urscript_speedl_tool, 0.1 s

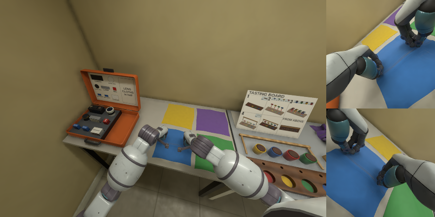R 158 700 344, 0 100 0, 2 0 100, 0, tips 22 54 154, 30 70 156, 6 61 155. L -7 699 384, -2 100 -1, -41 -1 -91, 0, tips 23 -64 149, 30 -78 153, 6 -56 152. Base. Head -5 45. Camera 1524, 0 71 71, 100 0 0

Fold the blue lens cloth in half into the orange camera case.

speedl(in_tool([-0.001, 0.005, -0.038, -0.01, -0.04, 0.07]), a=5) # right
rq_move(255) # right
set_thumb([-0.003, 0.014, -0.005]) # right
set_index([0.001, -0.010, -0.006]) # right
set_middle([0.000, 0.000, 0.000]) # right
speedl(in_tool([0.000, -0.002, -0.040, 0.01, 0.04, -0.07]), a=5) # left
rq_move(255) # left
set_thumb([0.000, 0.000, 0.000]) # left
set_index([0.000, 0.000, 0.000]) # left
set_middle([0.000, 0.000, 0.000]) # left
set_base([0.000, 0.000, 0.00])
set_head([0.00, 0.00])
